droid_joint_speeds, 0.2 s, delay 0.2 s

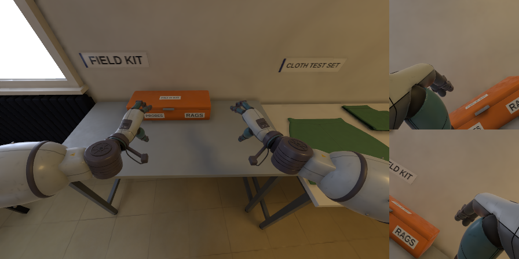R joints 52 68 -51 135 -14 -44 80, 653 -191 1029, 67 20 -71, 68 20 70, 119, tips 21 -14 152, 30 130 153, 5 130 155. L joints 88 70 -92 138 -20 -65 98, 649 211 1033, 70 -6 -71, -71 5 -70, 119, tips 22 14 152, 30 -130 154, 5 -130 155. Torso joints 481. Base. Head 0 45. Camera 196 0 1447, 71 0 -71, 0 -100 0

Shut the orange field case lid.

done
